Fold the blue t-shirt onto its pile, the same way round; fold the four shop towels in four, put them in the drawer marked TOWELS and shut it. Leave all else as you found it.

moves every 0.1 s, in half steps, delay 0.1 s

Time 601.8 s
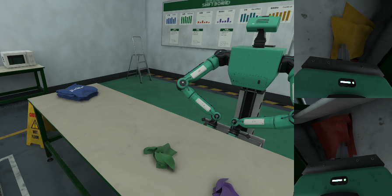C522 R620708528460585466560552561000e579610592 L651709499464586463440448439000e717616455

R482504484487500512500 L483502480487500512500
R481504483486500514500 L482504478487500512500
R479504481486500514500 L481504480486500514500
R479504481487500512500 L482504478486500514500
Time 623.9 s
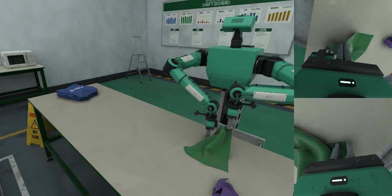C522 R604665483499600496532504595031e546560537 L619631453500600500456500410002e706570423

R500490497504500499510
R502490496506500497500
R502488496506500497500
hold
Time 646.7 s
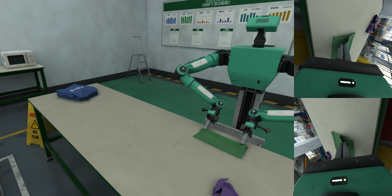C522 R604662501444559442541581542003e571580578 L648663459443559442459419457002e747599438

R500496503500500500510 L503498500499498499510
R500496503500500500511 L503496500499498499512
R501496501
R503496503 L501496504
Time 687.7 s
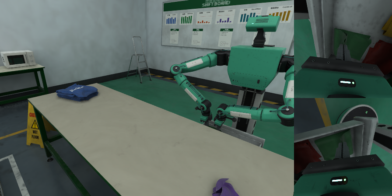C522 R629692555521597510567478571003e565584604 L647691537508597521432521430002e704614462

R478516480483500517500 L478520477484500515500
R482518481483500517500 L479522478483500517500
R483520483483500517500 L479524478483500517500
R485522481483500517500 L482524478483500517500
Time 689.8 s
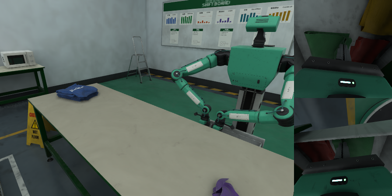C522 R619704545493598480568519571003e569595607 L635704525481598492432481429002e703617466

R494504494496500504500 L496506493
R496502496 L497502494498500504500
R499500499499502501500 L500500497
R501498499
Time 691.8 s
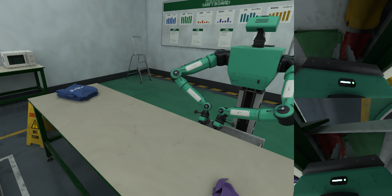C522 R614691539482593468565536567023e567591612 L631691521469593480435464433021e702612463

R504452504506502494500 L510452502506500494500e496474482
R501452504506500494500 L511452500506500494503e496472479
R501452504504500496500 L513452499504500496500
R504452504504500496503 L514450498504500496500
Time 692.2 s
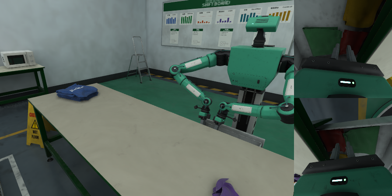C522 R614681540485595471566531568026e565585614 L633681521472595484434469431024e701607459

R504452507506500494500 L516450496504500496500
R503454509507500496500 L517452495506500494503
R503458509506500497500e491466503 L518458496506500494500
R501462507504500496500 L516462496504500496500
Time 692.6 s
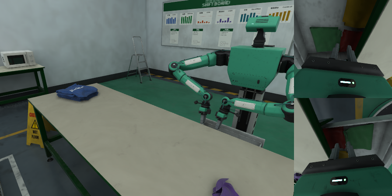C522 R614672542488596475567527570026e563578615 L636673520475596487433474430027e703603454

R501470504 L513468496
R503478503501500499503 L511476497501500499500
R503488503501500499500 L507488499501500499500
hold
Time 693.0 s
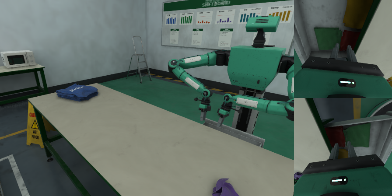C522 R614668543490597476567524570029e563574617 L638668519477597489433476430027e704600452

hold
hold
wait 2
R503486500503500500500 L506476492497500500500
R503472500 L510452479494500500500
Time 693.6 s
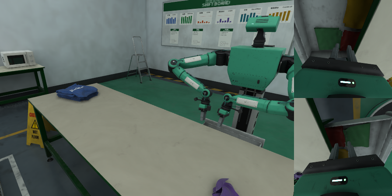C522 R614667543490597477567524570029e562574617 L638666519477597488433475430027e704599452

R501458499504500499500 L514428462492498500500e502448473
R501452499507500496503 L515418449490496498500
R500452494507500496500 L511428442487498498500
R499460496507500496503 L509452437487498498500
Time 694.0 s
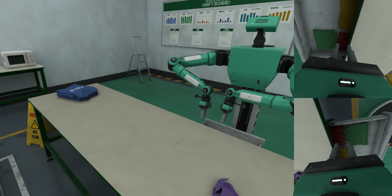C522 R613659543492598480568520571032e562568617 L640652511477596482434471431027e706588446

R497468494 L503474431489498503500
R497474491503500497500 L498488425488498508500
R497476491504502496500e499478490 L492496416488500511500
R496478490 L487496408488500511500
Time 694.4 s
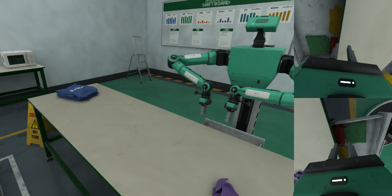C522 R612653541494599484568516571033e561563616 L640647496475593474435463433027e714583440

R495482489504500499500 L481498402490500510500
R492484488504500499504 L479498399490500510503e543476478
R492484488504500499500 L476496399490500512500
R492486488503500497500 L473494399490500512500
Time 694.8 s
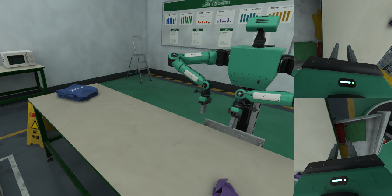C522 R611649539496599487569512571037e561560615 L636647474468589467438454436030e724578435

R495488489503500497500 L470496402490500510500
R492488488504500499500 L469496403490500510500
R492488488506500497500 L468498409488500511500e514492495
R495488489504500496503 L468500411488500511500e507490496
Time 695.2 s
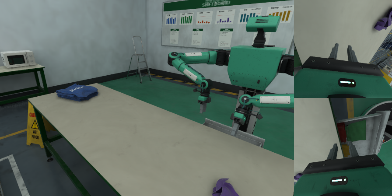C522 R608646536498600491569508572037e561558613 L628647450461583459443444441030e729576433

R496490490503500497500 L465502414490500510500
R495490491504500499500 L464506416490500510500
R493490490504500499500 L464510418491500511500
R495490489503500497500 L463514417493500510500
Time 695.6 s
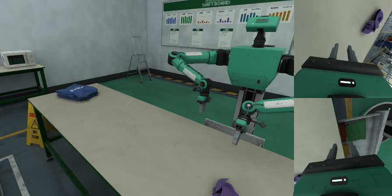C522 R607645534500600493569505572040e561557611 L622648434456577454446437445030e729577433

R495492489503500497500 L460516417490500510500
R495492489504500499500 L458518421490500510500e471514511
R496494490504500499500 L461518427491500508500
R496494490 L463516435493500510500
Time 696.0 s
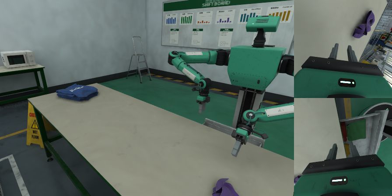C522 R606643531501600496569502572040e561556608 L613652416451571449450430449030e724579435

R496496493501500499500 L472514450494500508500
R499496496501500499500 L480508467
L489502486497500503500
hold
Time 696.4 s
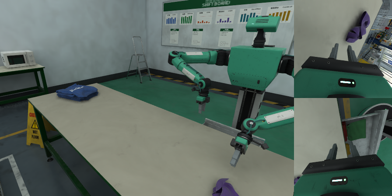C522 R605643529502600497569500572040e561556608 L607655406449568447453426452030e721582437

hold
hold
hold
hold
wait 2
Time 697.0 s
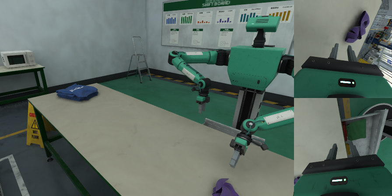C522 R605643529502600497569500572040e561556608 L607655406448567447453426452030e721583437

hold
L497502497
L492506491499500501500
L486510488497500503500
L482512484496500504500
L481512483496500504500
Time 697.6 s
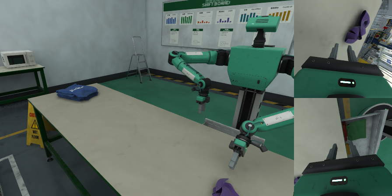C522 R605643529502600497569500572040e561556608 L604657403448566446454425453030e718585439

L482512481496500504500
L483512483
L483508485497500503500
L489504488
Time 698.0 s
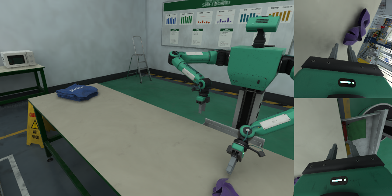C522 R605643529502600497569500572040e561556608 L599660399446563444456422455030e713588442

L493504493497500503500
L497502494
L500500500
hold
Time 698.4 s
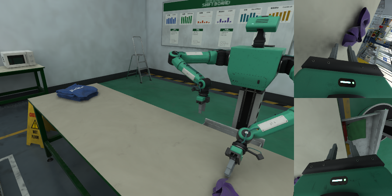C522 R605643529502600497569500572040e561556608 L598661398445561443457421456030e712589443

hold
L502498496
L500500492
L498502486e480494508
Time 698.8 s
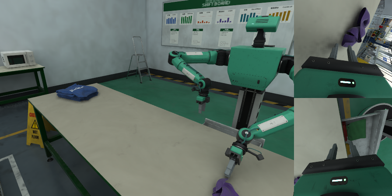C522 R605643529502600497569500572040e561556608 L598661396445561443457421456030e711589443

L496502484e476496509
L492498483
L491498484
L488496487
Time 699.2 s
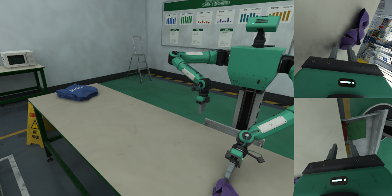C522 R605643529502600497569500572040e561556608 L596662392445562443457421456030e708588445

L490496490
L493498493
L494498494500500500497
L497498497501500501509
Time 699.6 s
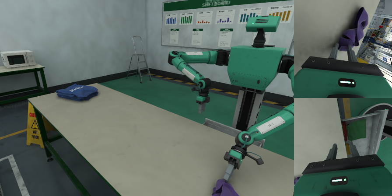C522 R605643529502600497569500572040e561556608 L593662390445562443457421456029e704588446

hold
hold
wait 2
L504500504500500500492
L506502506500500500490
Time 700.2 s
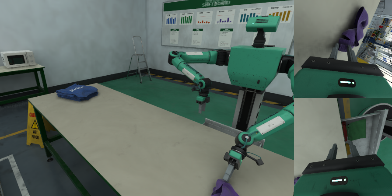C522 R605643529502600497569500572040e561556608 L593662390445562444457421456029e704588447

L507504504500498500490
L507504504500498500490
L507506507
L506506506500500500497
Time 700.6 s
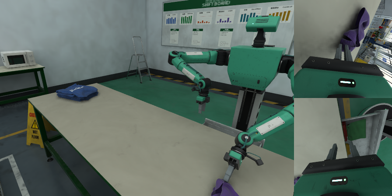C522 R605643529502600497569500572040e561556608 L594663391445562443458421455009e705589447

L507504504
L507502504500500500504
hold
hold
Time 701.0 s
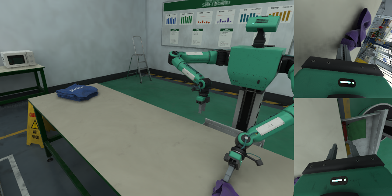C522 R605643529502600497569500572040e561556608 L595664392446562443457421455003e706590446

L501498501500500500495
hold
hold
hold
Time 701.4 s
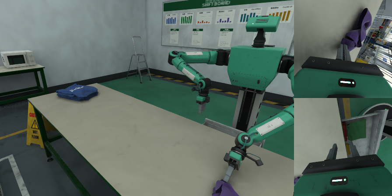C522 R605643529502600497569500572040e561556608 L595664392446562443457421455002e705590447

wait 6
L504496502
hold
hold
hold
L510492507
